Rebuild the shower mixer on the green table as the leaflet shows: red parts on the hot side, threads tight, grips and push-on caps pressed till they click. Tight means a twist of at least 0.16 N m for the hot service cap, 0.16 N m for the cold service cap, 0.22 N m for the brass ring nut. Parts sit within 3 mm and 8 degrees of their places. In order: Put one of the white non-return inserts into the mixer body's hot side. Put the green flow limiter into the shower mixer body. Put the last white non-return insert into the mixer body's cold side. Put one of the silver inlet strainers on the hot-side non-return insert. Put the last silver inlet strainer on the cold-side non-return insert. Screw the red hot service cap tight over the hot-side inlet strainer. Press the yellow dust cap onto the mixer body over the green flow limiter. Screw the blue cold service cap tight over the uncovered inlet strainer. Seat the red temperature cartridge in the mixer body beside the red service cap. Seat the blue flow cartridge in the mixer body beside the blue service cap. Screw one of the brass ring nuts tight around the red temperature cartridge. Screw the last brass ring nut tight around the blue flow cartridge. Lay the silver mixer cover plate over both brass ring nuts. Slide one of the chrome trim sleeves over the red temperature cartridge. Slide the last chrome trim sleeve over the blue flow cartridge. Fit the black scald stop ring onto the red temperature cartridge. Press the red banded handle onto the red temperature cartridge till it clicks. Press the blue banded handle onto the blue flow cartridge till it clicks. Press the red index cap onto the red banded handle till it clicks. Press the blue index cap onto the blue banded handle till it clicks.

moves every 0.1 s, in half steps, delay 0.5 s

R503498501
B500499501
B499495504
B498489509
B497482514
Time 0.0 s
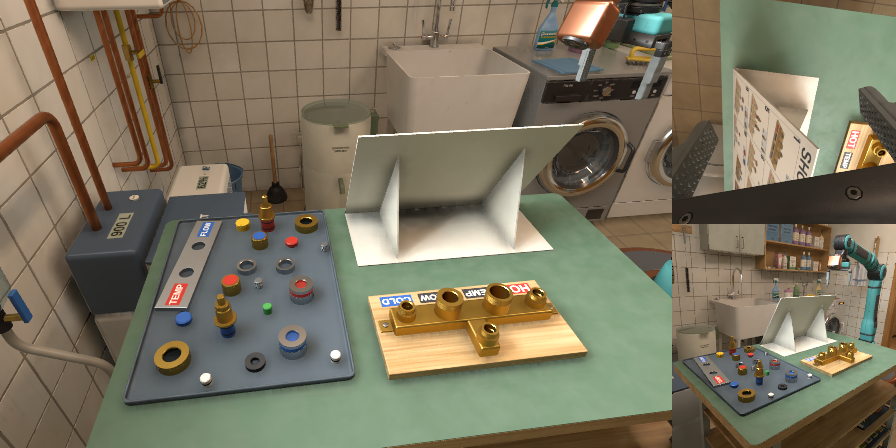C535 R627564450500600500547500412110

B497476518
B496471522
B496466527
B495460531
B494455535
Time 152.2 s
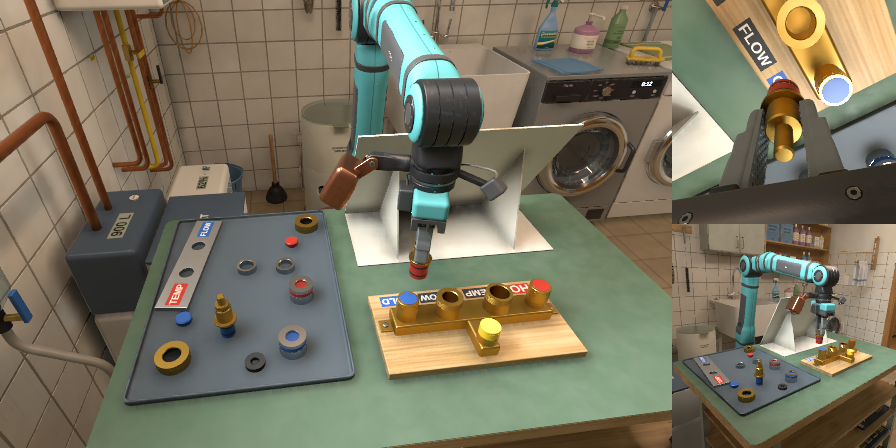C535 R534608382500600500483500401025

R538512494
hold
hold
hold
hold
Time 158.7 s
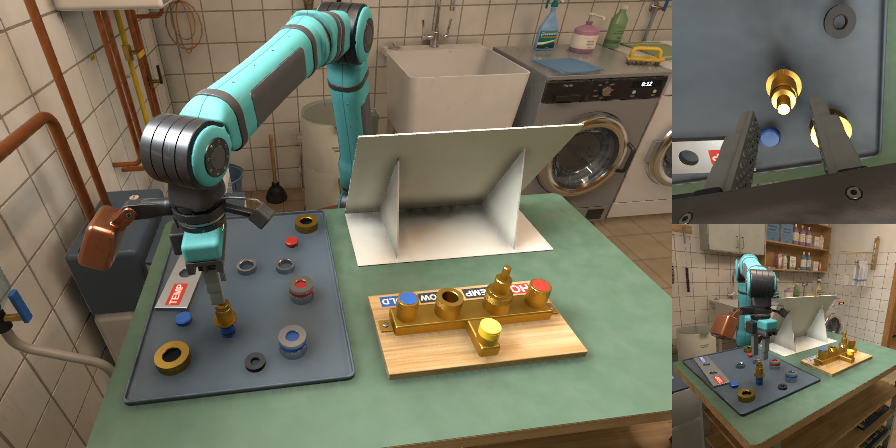C535 R455616368500600500519500402040

R501512502
hold
hold
hold
R502496503500500500473
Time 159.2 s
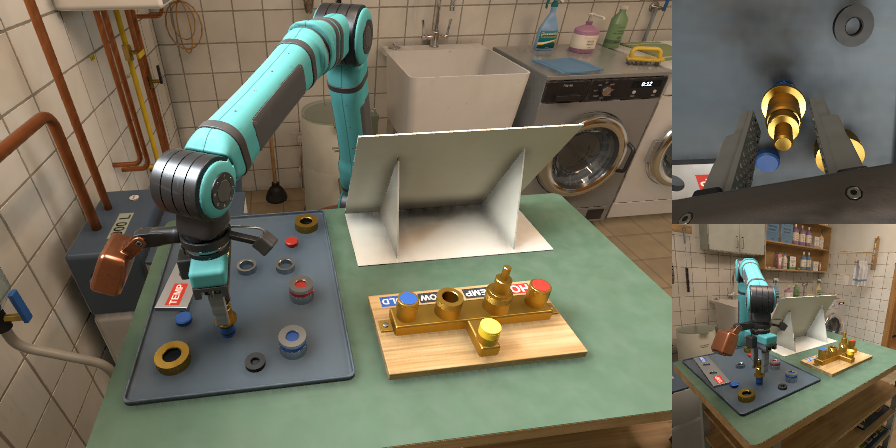C535 R455628368500600500519500402040

hold
hold
R501498502
hold
hold
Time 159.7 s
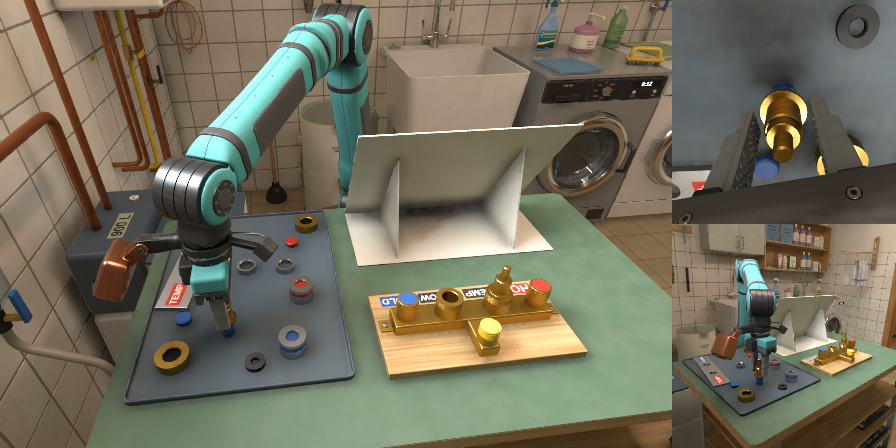C535 R455630368500600500519500402040

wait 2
R504474502
R510450501
R534420503498498501500
R561410506500496500500
R595422508500492500500
R616444509500490500500
R628466509500488500500
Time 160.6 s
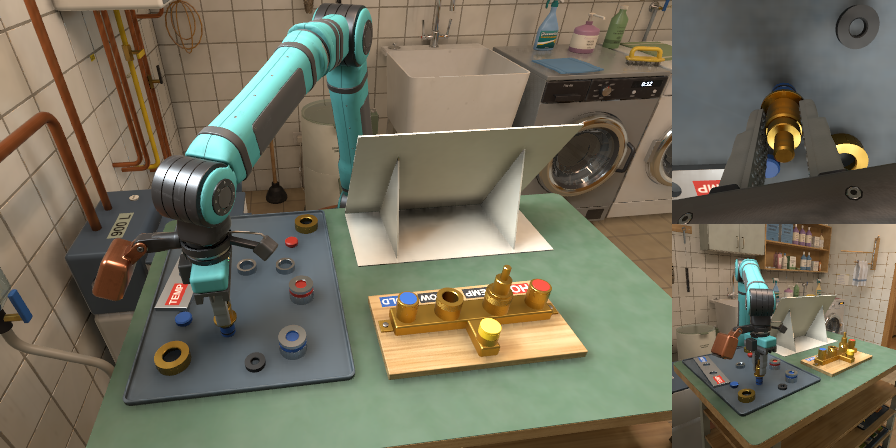C535 R455629368500600500519500402025

R631474510500488500500
R632480509499488498500
R632480509499488498500
R633480510499488498500
R633482510500488500500
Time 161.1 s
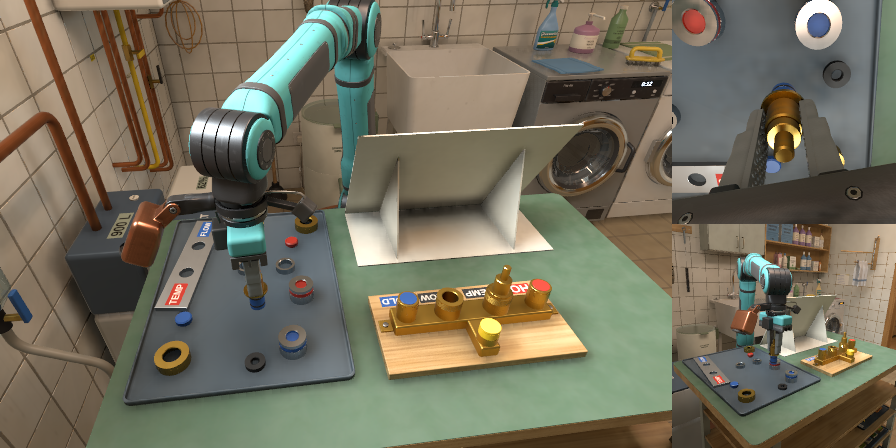C535 R472613369500600500523500403025

R633482510502488499500
R635482509502488499500
R634482508501488497500
R634484508499488498500
R631490510499490498500
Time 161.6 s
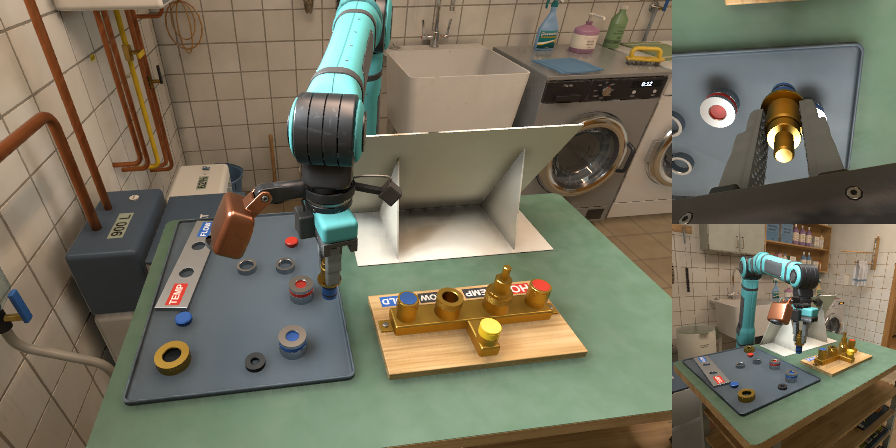C535 R501609371500600500532500405025

R625498508499492498500
R596514507
R565526504
R530524504
hold
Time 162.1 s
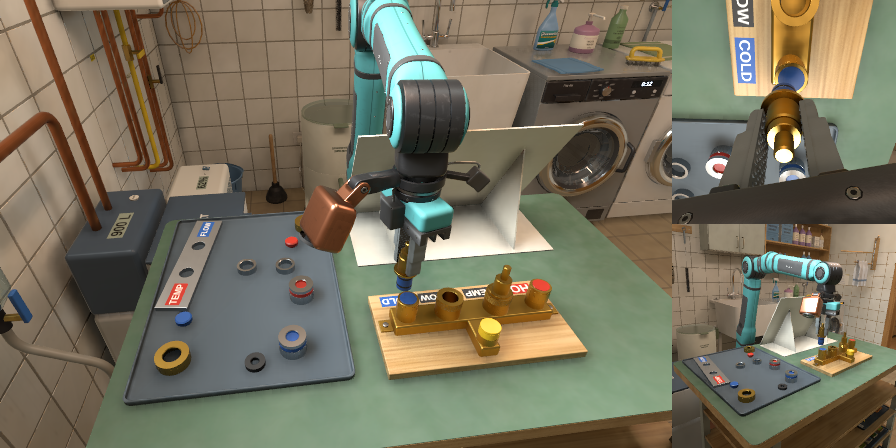C535 R530606372499600500541500409025

hold
hold
hold
hold
hold
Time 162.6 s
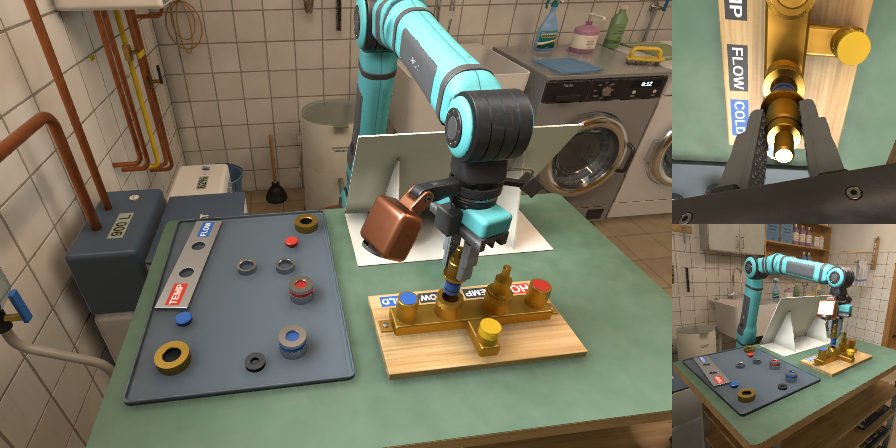C535 R547609373500600500543500410025

hold
R498498501
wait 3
R499504503
R499514503
R498528501
R500536500500498500500
R500540500
R501536502
R499526503
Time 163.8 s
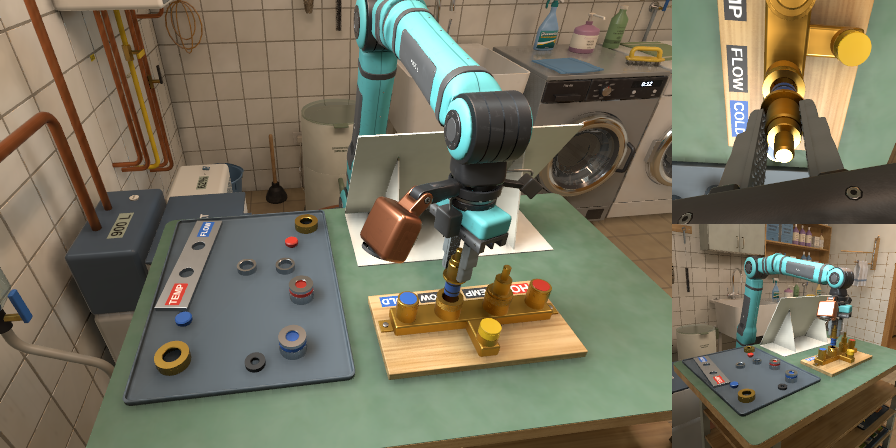C535 R547610373500600500543500410025

R499518503
R499508503
hold
hold
R501498502500500500510
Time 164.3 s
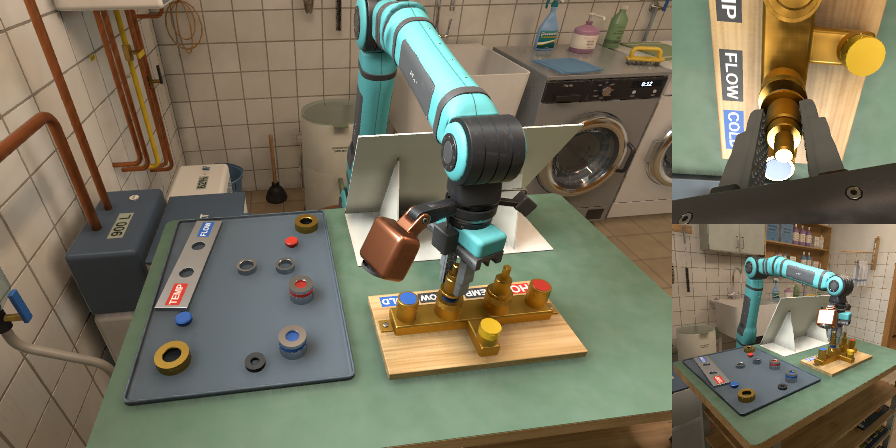C535 R546618373500600500544500410025

hold
hold
hold
hold
hold
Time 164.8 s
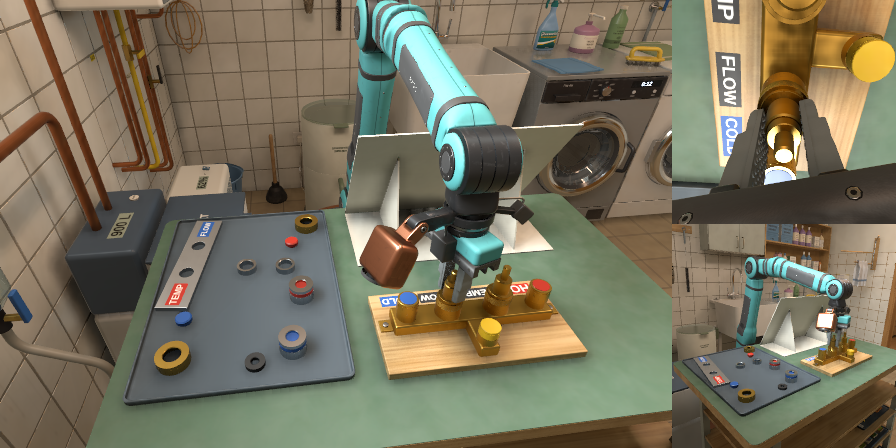C535 R546621373500600500544500410025

R499474503
R498446501
R495408503
R483392507501500502531
R449408520
R411442531500496500500
R382478541500494500500
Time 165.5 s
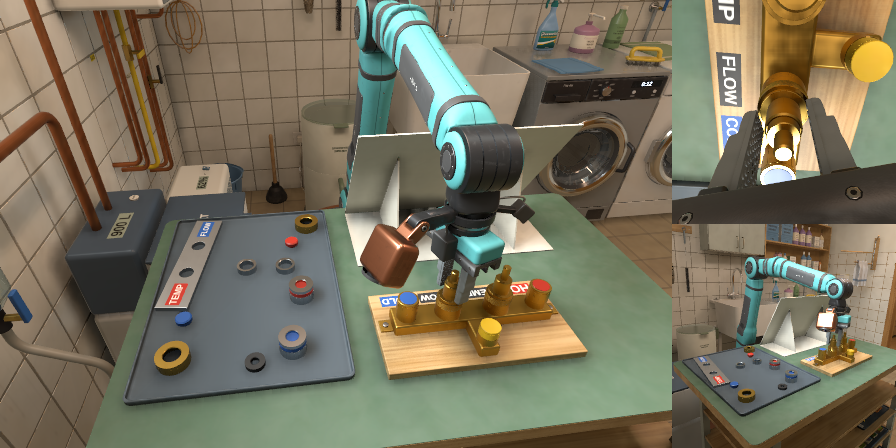C535 R547619373500600500544500410035

R373496544500490500500
R373506548500490500500
R373508548500488500500
R373510553501488502500
R374510554499488503500
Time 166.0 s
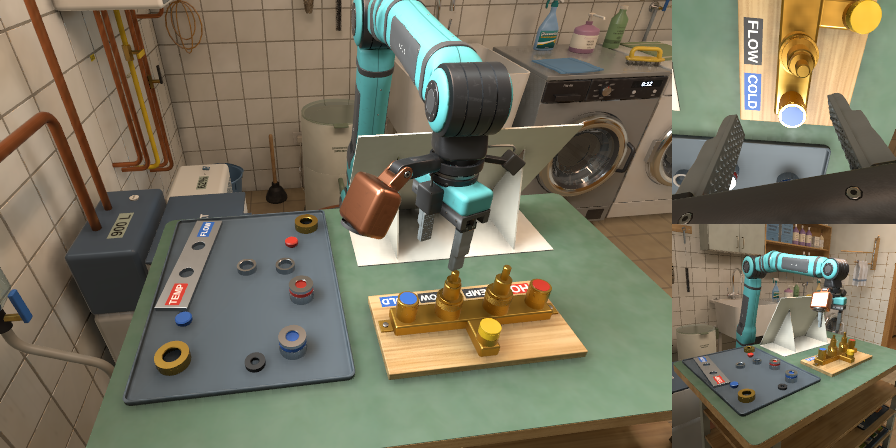C535 R539602376500600500544500410066

R376512558499488503500
R379512563499488503500
R382510568501488502500
R386512575501488502500
R395512586500488500500
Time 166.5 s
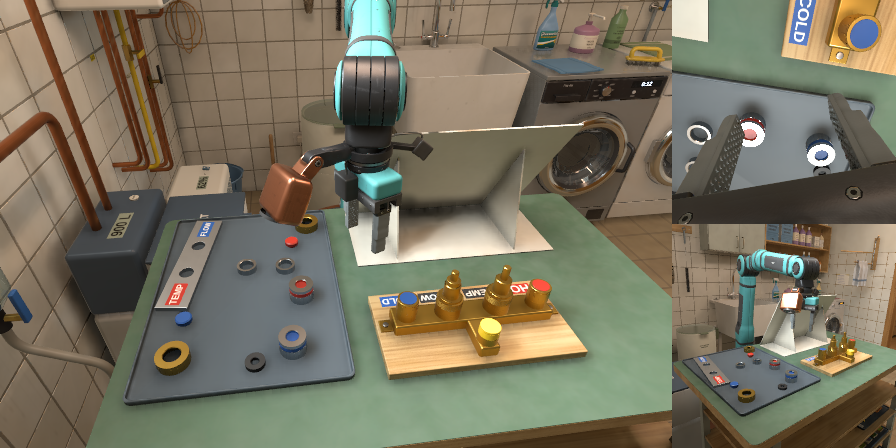C535 R509603387501600500552500415066

R408514597501488502500
R438512612501488502500
R469512622499488503500
R508512629499488503500
R535514628499488503500
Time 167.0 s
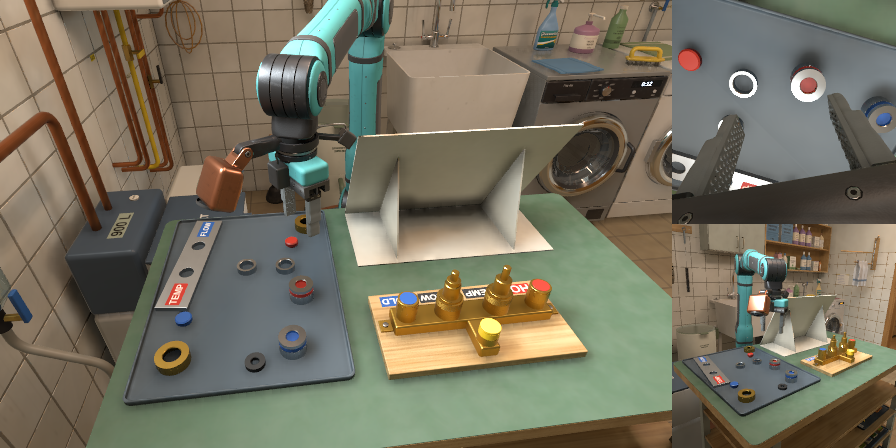C535 R483606401500600500560500420066

R551528620501490502500
R550548610502492499500
R538578582
R523600551
R511596523500500500500
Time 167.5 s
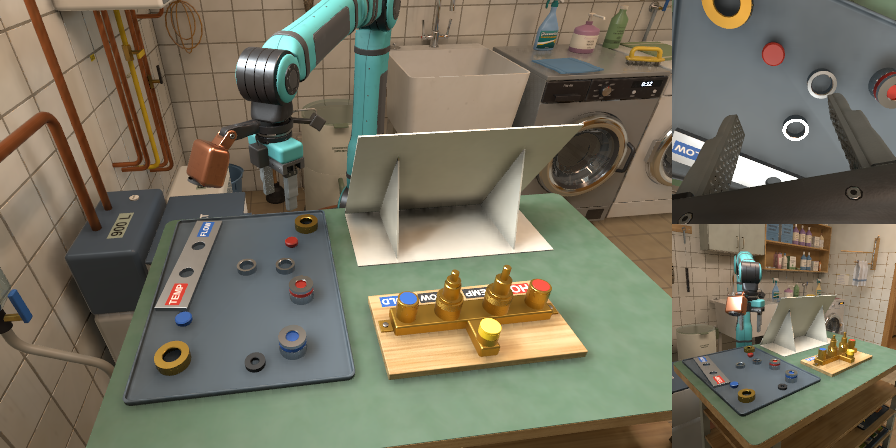C535 R473609423500600499566499425066

R503576510
R501542506
hold
hold
hold
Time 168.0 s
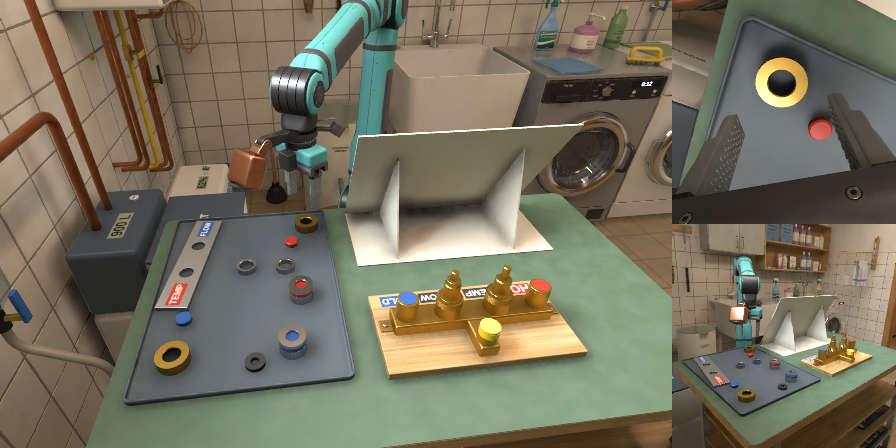C535 R482624444500600500570500429066

hold
R500514500
R500532500
R500540500
R501534502
R501520502
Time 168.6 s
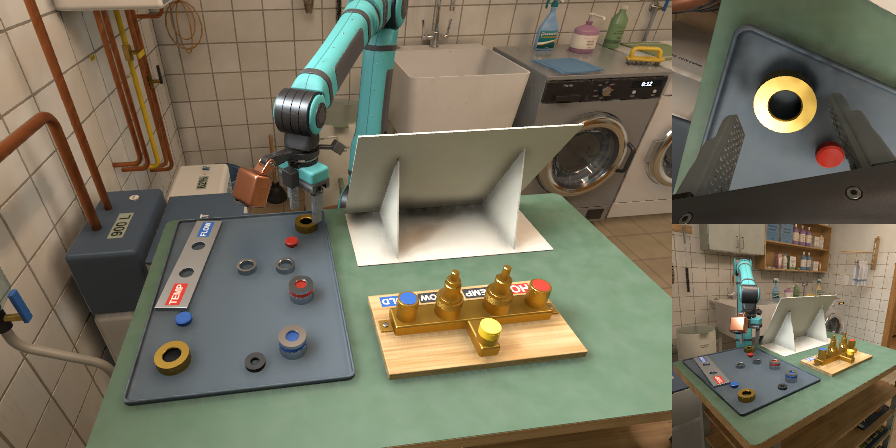C535 R482632445500600500570500429066

hold
hold
hold
R499500503500500500466
hold
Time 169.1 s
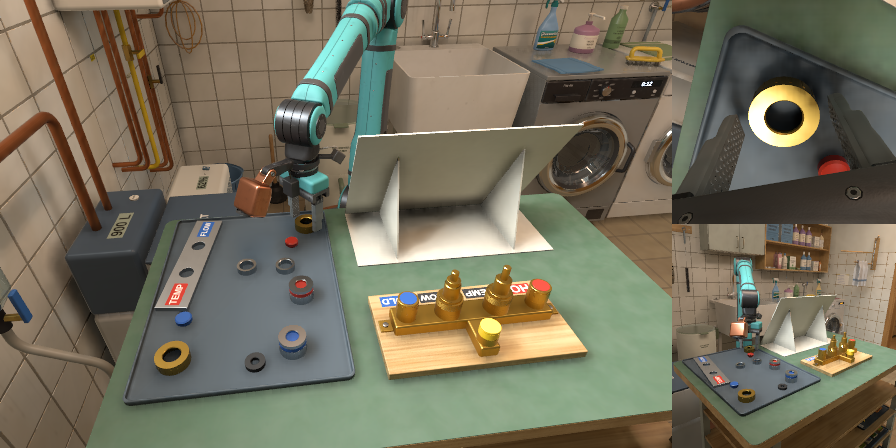C535 R482637445500600500570500429066

hold
hold
hold
hold
hold
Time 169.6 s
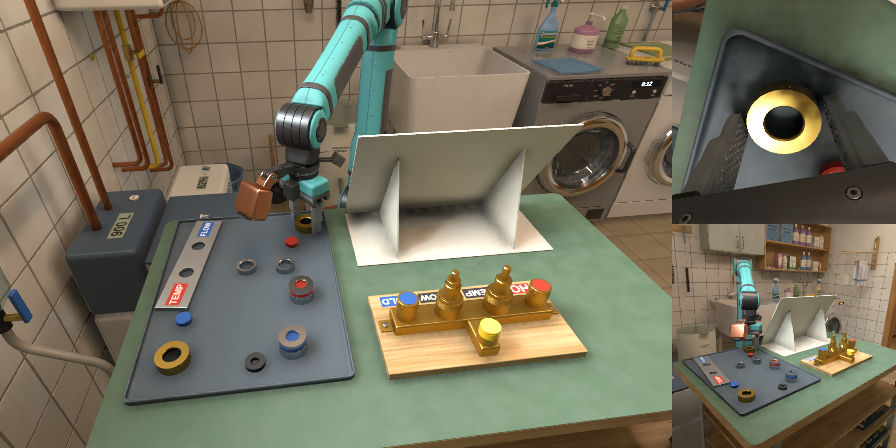C535 R482639445500600500570500429052

hold
R501474502
R500446500
R499410498
R500390493500498500500
R505384469500486500500
R510394438500468500500
R515422406500436500500
R519450385500408500500
R523472373500384500500
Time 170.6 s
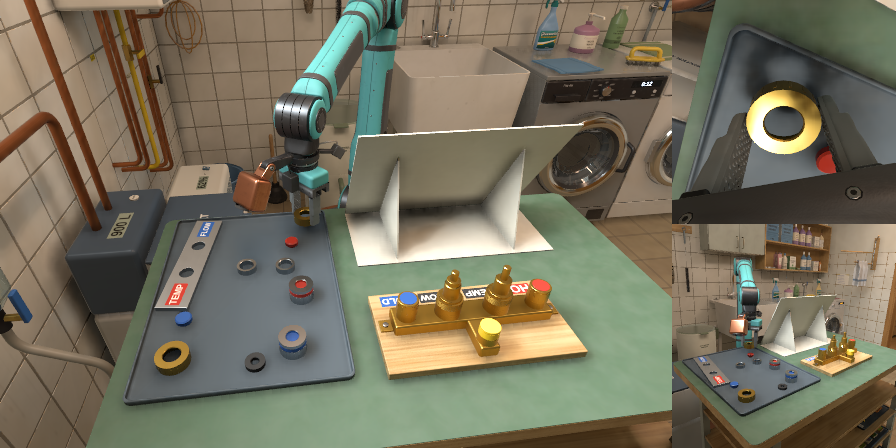C535 R482632445500600500570500429052

R528482368500372500500
R532488368499366498500
R538490369499366498500
R547490373499366498500
R559488378499366498500
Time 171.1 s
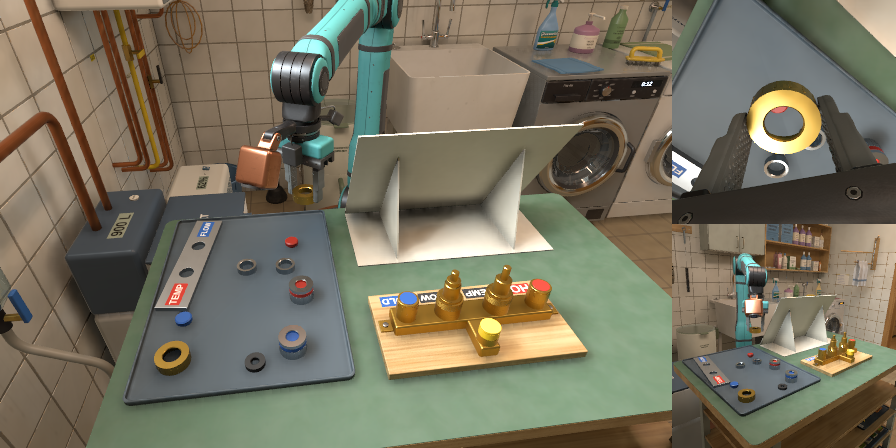C535 R484612430499600500589501455052

R572486384499364498500
R584486393502364499500
R599488408500364500500
R611488424500366500500
R622486448499366498500
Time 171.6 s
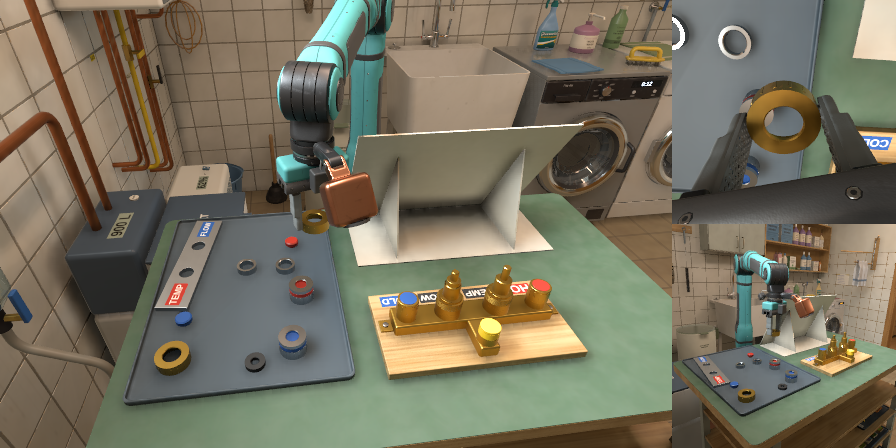C535 R490609404499600500591501542052

R630486466502366499500
R635486486502366499500
R638488499502366499500
R637488508501368497500
R636490511499372498500
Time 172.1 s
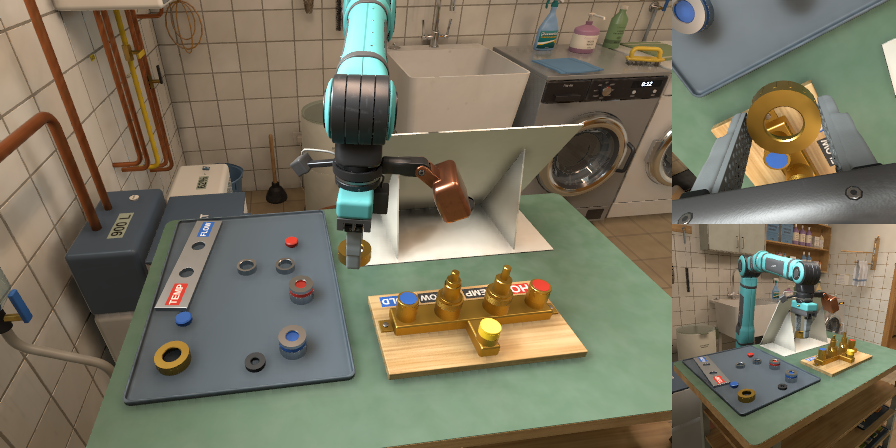C535 R508607380499600500510500600052

R636492511500392500500
R631496510500418500500
R606504508500452500500
R576512507502476499500
R540510505
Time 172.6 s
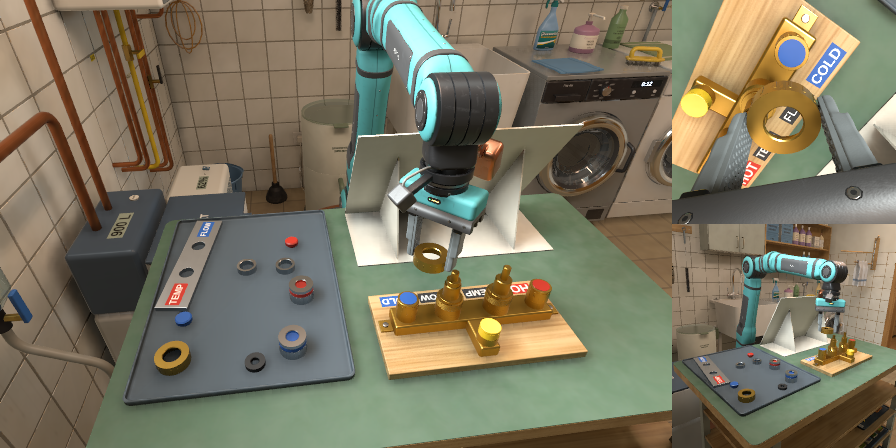C535 R539604375500600500414500551052

hold
R501498502499500498500
hold
hold
R499504503
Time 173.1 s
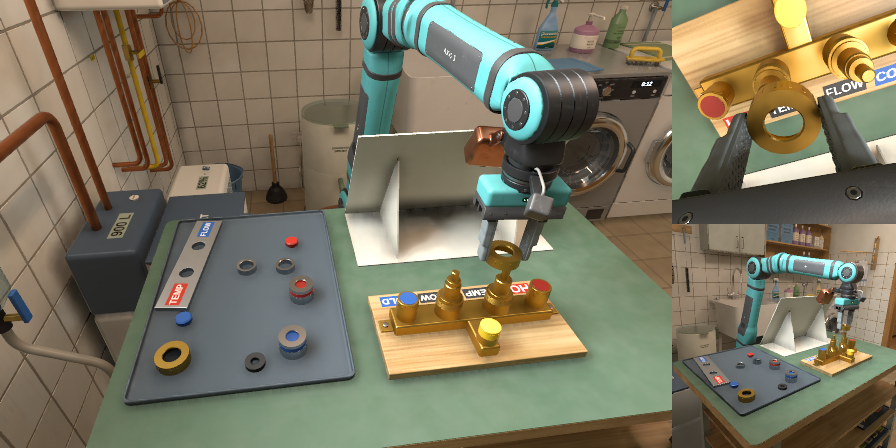C535 R565605376499600500400499495052

R498514501
R498532501
R498546501
R498554501
R499552503
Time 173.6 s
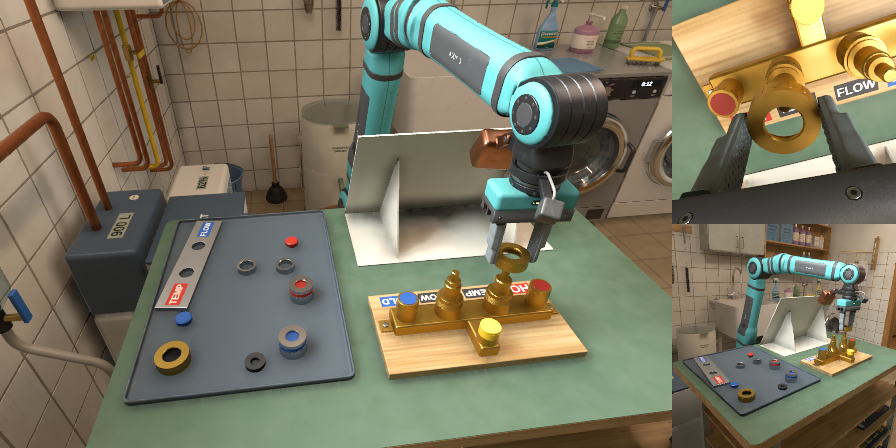C535 R567605376500600500400500494052

R499544503
R499538503
R499528503
R498520501
R498510501
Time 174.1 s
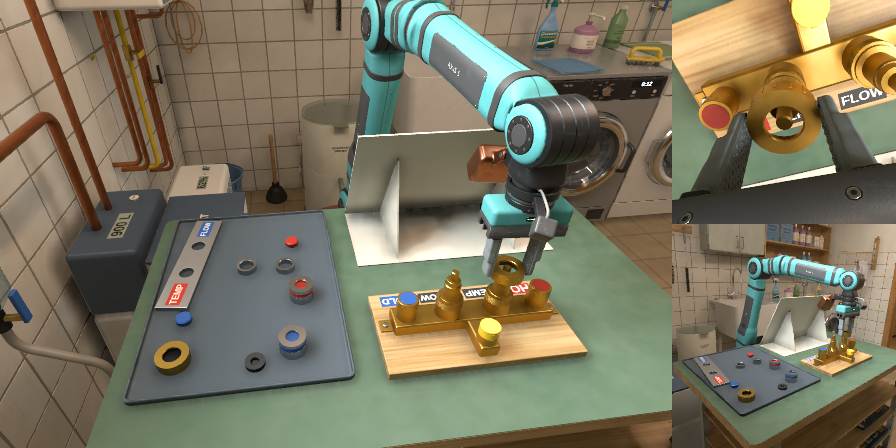C535 R567613376500600500400500494052

hold
hold
R501498502500544500500
R501498502500590500500
R501498502500626500500
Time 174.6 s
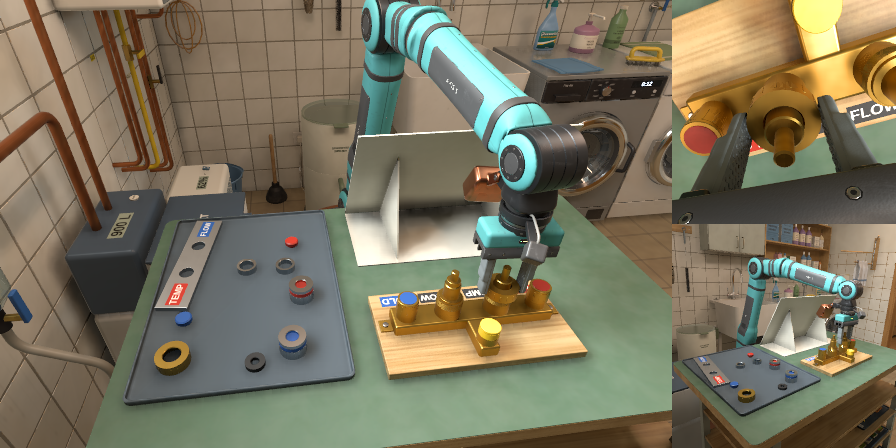C535 R567622376500600500400500494052

R501498502500632500500
R500498500500632500500
R500498500500632500500
R500498500498632501500
R500498500498632501500
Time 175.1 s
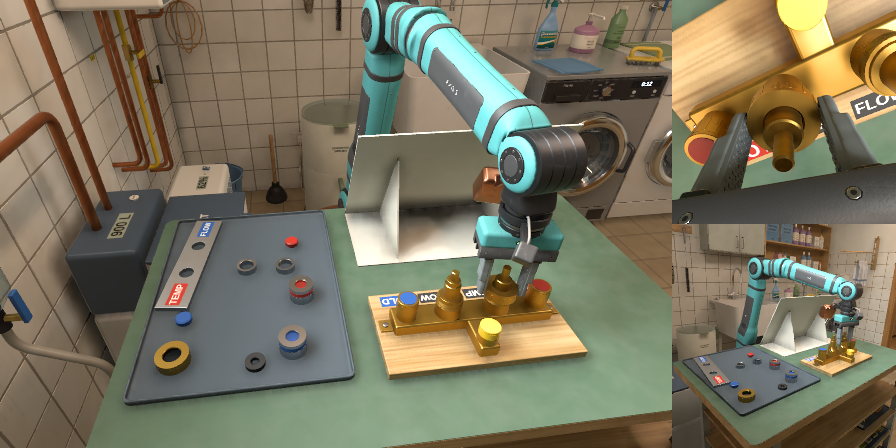C535 R567622376500600500401500517052

R500498500500632500500
R500498500499632498500
R500498500499632498500
R500498500498632501500
R500498500498632501500
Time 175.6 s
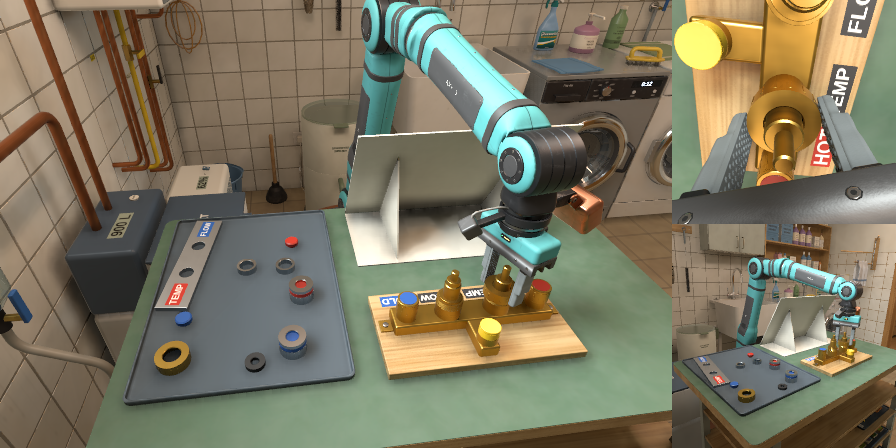C535 R567622376500600500463500593052

R500498500498632501500
R500498500498634501500
R500498500498634501500
R500498500498632501500
R500498500498632501500
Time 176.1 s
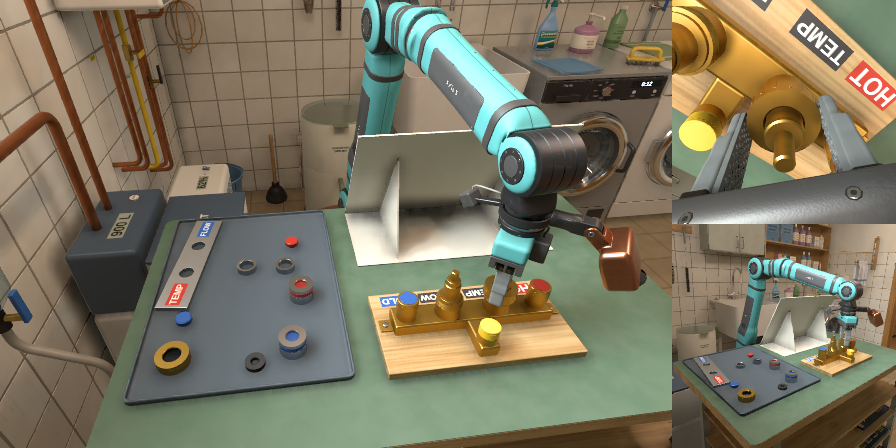C535 R567623376500600500559500581052

R500498500498632501500
R500498500498632501500
R498498501499632503500
R498498501501632502500
R498498501500632500500
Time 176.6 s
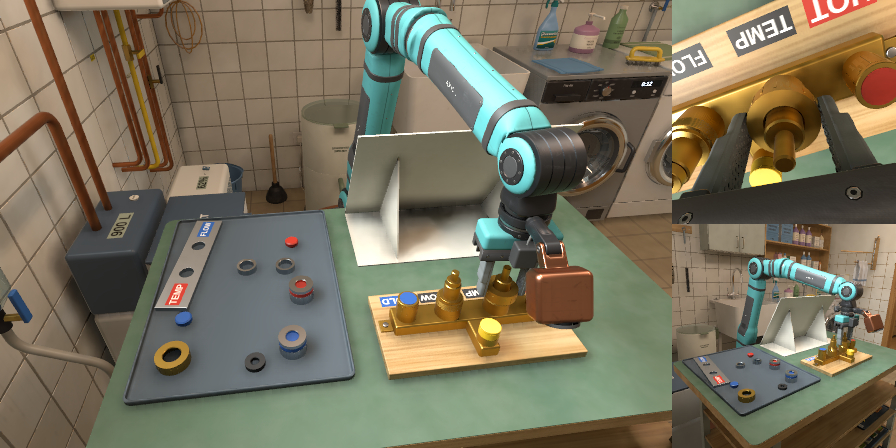C535 R567623376500600501600500501052

R500498500500632500500
R500498500500632500500
R501498502500632500500
R501498502500632500500
R501498502500632500500
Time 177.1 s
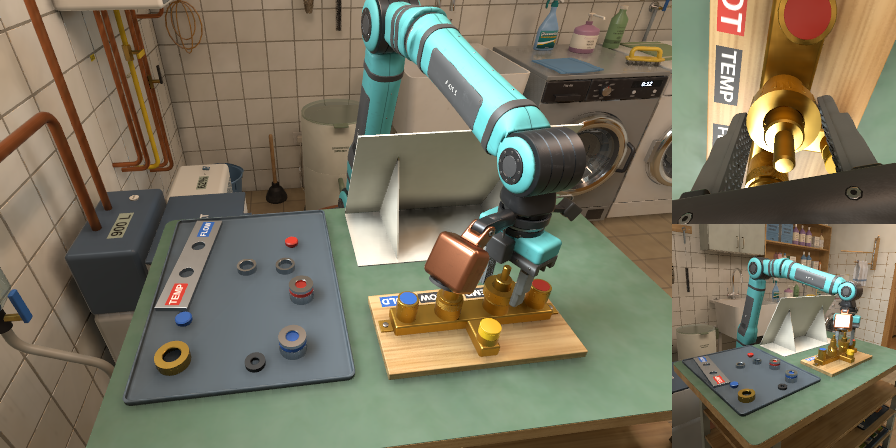C535 R567623376500600500545500411052

R501498502500612500500
R500498500500570500500
hold
hold
hold
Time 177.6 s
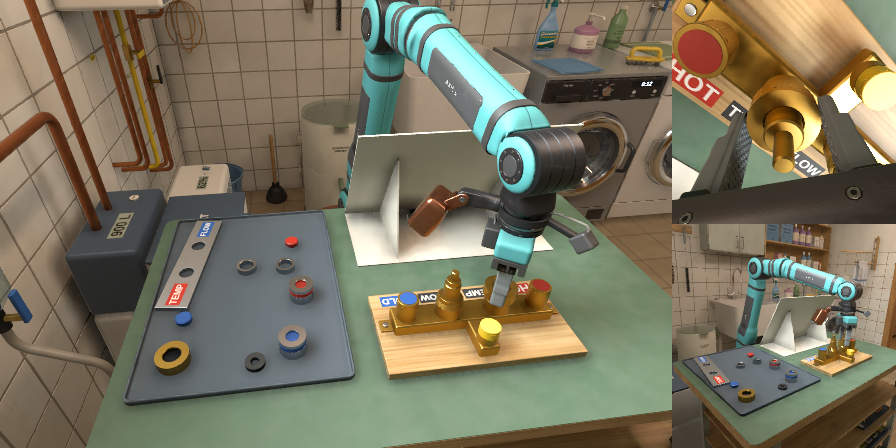C535 R567623376500600500448500415052

R499496503500500500500
hold
hold
hold
R499498503500500500510
